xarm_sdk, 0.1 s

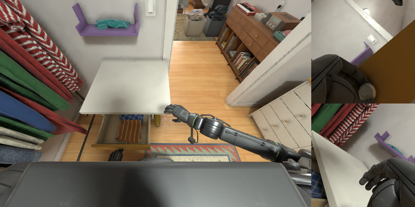R 359 -75 922, 32 38 -86, 56 66 50, 50, tips 12 8 105, 18 70 106, 3 71 105, -10 71 102, -23 73 92. L 206 201 741, 87 -10 -48, -48 5 -88, 15, tips 13 -26 104, 19 -55 106, 4 -52 104, -11 -50 102, -23 -51 91. Base. Head 0 57. Camera 119 0 1414, 54 0 -84, 0 -100 0
right.set_servo_cartesian([359.3, -75.3, 921.7, 149.8, 0.0, 139.8])
right.set_gripper_position(529)
right.move_thumb(12.3, 7.8, 104.8)
right.move_index(18.0, 70.5, 105.5)
right.move_middle(3.3, 70.6, 105.4)
right.move_ring(-10.5, 71.1, 102.4)
right.move_little(-23.1, 72.9, 91.8)
left.set_servo_cartesian([205.7, 201.0, 741.1, -118.8, -0.1, -96.3])
left.set_gripper_position(156)
left.move_thumb(12.7, -26.3, 103.7)
left.move_index(18.6, -54.8, 105.6)
left.move_middle(3.8, -52.5, 104.0)
left.move_ring(-10.5, -49.5, 102.3)
left.move_little(-23.4, -50.6, 91.5)
base.move(0.0, 0.0, 0.0)
head.move(0.1, 57.3)

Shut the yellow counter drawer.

right.set_servo_cartesian([359.4, -75.2, 921.6, 149.9, 0.0, 139.8])
right.set_gripper_position(532)
right.move_thumb(12.3, 7.6, 104.7)
right.move_index(17.9, 70.6, 105.5)
right.move_middle(3.4, 70.7, 105.4)
right.move_ring(-10.4, 71.3, 102.4)
right.move_little(-22.6, 72.4, 91.7)
left.set_servo_cartesian([235.8, 200.3, 741.5, -118.9, 0.0, -96.4])
left.set_gripper_position(1)
left.move_thumb(14.7, -46.3, 96.2)
left.move_index(16.6, -40.8, 100.6)
left.move_middle(3.8, -49.5, 103.0)
left.move_ring(-10.5, -48.5, 102.3)
left.move_little(-23.3, -50.5, 91.5)
